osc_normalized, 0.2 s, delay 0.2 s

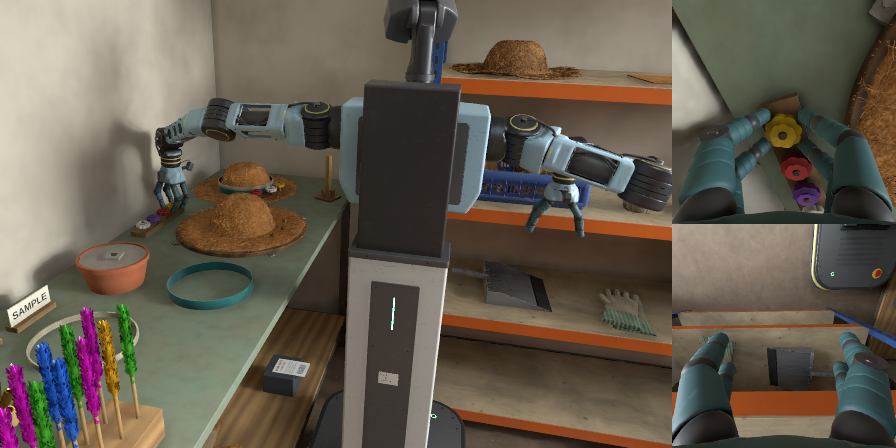R 271 -388 845, 0 0 -100, 0 100 0, 112, tips 19 -66 131, 19 66 131, -19 66 131, -19 -66 131. L 270 766 792, 2 7 -100, -32 -94 -7, 28, tips 19 22 131, 19 -22 131, -19 -22 131, -19 24 131. Base. Camera -1184 -82 1386, 91 19 -37, 22 -98 3

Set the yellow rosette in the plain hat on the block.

[0.000, 0.000, 0.000, 0.000, 0.000, 0.000, -1.00, 0.000, 0.000, 0.000, 0.000, 0.000, 0.000, 0.000, 0.000, 0.000, 0.000, 0.000, 0.000, 0.001, -0.001, 0.004, 0.000, 0.000, 0.000, 0.87, 0.000, -0.007, -0.006, 0.000, 0.022, -0.009, 0.000, 0.021, -0.009, 0.000, -0.006, -0.005, 0.000, 0.000, 0.000]
